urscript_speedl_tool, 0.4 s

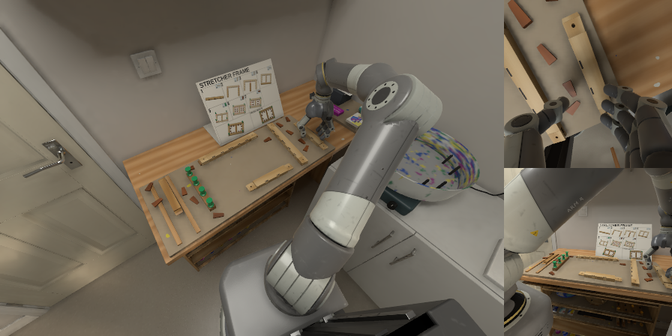R 287 612 706, 4 100 0, 99 -4 11, 57, tips 0 -45 176, 30 35 178, 0 34 178, -30 35 178. Camera 691, 0 78 63, 100 0 0

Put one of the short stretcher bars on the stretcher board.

speedl(in_tool([0.016, 0.011, 0.005, 0.00, 0.01, -0.24]), a=5)
rq_move(173)
set_thumb([0.000, 0.001, 0.000])
set_index([0.000, 0.001, -0.003])
set_middle([0.000, -0.004, 0.000])
set_ring([0.000, -0.002, 0.000])
